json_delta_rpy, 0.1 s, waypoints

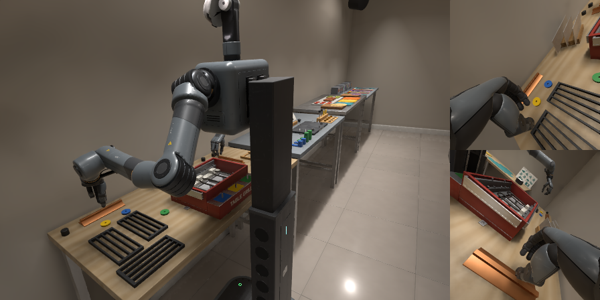R 443 -393 98, -1 10 -99, 1 99 10, 25, tips 17 26 124, 25 68 124, 6 68 124, -13 41 67. L 413 407 176, 3 -1 -100, -91 41 -3, 25, tips 16 -26 123, 25 -68 125, 6 -68 124, -13 -40 67. Base. Camera -481 817 656, 55 -76 -33, -82 -57 -6

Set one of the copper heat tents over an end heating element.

{"right": {"position": {"x": 0.3, "y": -1.7, "z": -23.8}, "rotation": {"roll": -0.2, "pitch": -0.2, "yaw": 0.8}, "thumb": {"thumb_x": 0.1, "thumb_y": -0.6, "thumb_z": -0.1}, "index": {"index_x": 0.0, "index_y": -0.9, "index_z": 0.0}, "middle": {"middle_x": 0.0, "middle_y": 0.1, "middle_z": 0.0}, "ring": {"ring_x": -0.1, "ring_y": 0.0, "ring_z": 0.1}}, "left": {"position": {"x": 68.6, "y": -27.1, "z": -19.9}, "rotation": {"roll": -0.1, "pitch": -0.6, "yaw": 3.3}, "thumb": {"thumb_x": 0.1, "thumb_y": 0.2, "thumb_z": 0.0}, "index": {"index_x": 0.5, "index_y": 0.2, "index_z": -0.7}, "middle": {"middle_x": 0.0, "middle_y": 0.4, "middle_z": 0.1}, "ring": {"ring_x": 0.0, "ring_y": 0.0, "ring_z": 0.1}}}
